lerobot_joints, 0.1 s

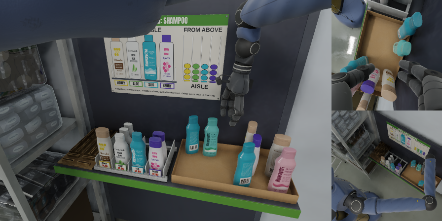R joints 101 56 -114 90 -73 11 111, 783 -486 232, -2 9 -100, 97 23 0, 56, tips 0 -40 176, 15 38 178, -15 39 178. Torso joints 904. Base. Camera 59 -416 605, 87 22 -45, 24 -97 -2
{"j1.pos": 101.1, "j2.pos": 56.4, "j3.pos": -114.1, "j4.pos": 90.4, "j5.pos": -73.1, "j6.pos": 10.7, "j7.pos": 110.6, "grip.pos": 37, "thumb_x.pos": 0.0, "thumb_y.pos": -40.2, "thumb_z.pos": 176.1, "index_x.pos": 15.2, "index_y.pos": 38.5, "index_z.pos": 177.9, "middle_x.pos": -15.2, "middle_y.pos": 38.9, "middle_z.pos": 178.0, "t1.pos": 904.1, "forward.pos": 0.0, "left.pos": 0.0, "turn_left.pos": 0.0}

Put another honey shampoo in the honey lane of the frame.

{"j1.pos": 99.5, "j2.pos": 58.0, "j3.pos": -112.5, "j4.pos": 84.4, "j5.pos": -73.1, "j6.pos": 11.5, "j7.pos": 119.1, "grip.pos": 37, "thumb_x.pos": 0.0, "thumb_y.pos": -40.3, "thumb_z.pos": 176.0, "index_x.pos": 15.2, "index_y.pos": 38.3, "index_z.pos": 177.9, "middle_x.pos": -15.2, "middle_y.pos": 38.7, "middle_z.pos": 178.0, "t1.pos": 905.6, "forward.pos": 0.0, "left.pos": 0.0, "turn_left.pos": 0.0}
